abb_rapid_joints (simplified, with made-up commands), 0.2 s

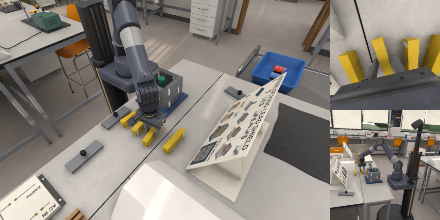R joints 33 47 78 0 55 49, 481 -273 33, -1 0 -100, -99 -15 1, 40. Torso joints 559. Base. Camera 820 -595 644, -44 54 -72, 79 61 -3
MoveAbsJ [32.8,46.9,78.4,-0.4,55.0,49.0], v10, fine, tool0;
g_MoveTo 39.9;
Set_torso [559.4];
Set_base [0.0,0.0,0.0];

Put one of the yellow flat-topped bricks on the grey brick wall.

MoveAbsJ [32.8,47.7,78.7,-0.4,53.7,48.9], v50, fine, tool0;
Set_base [0.1,0.0,0.0];
